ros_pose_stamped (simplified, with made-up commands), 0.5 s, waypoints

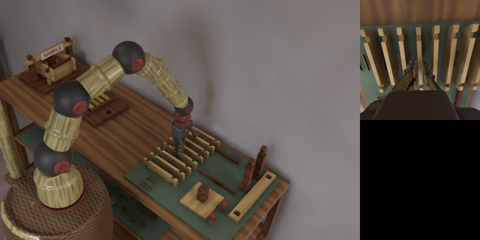R 594 -112 855, 0 1 -100, 100 0 0, 12. Base. Camera -428 -868 2161, 60 45 -66, 64 -77 5
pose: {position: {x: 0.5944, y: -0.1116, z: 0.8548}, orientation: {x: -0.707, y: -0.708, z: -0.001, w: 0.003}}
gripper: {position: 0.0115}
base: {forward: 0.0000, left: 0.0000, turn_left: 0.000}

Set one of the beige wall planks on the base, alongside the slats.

pose: {position: {x: 0.5966, y: -0.0940, z: 0.8890}, orientation: {x: -0.707, y: -0.708, z: -0.001, w: 0.003}}
gripper: {position: 0.0072}
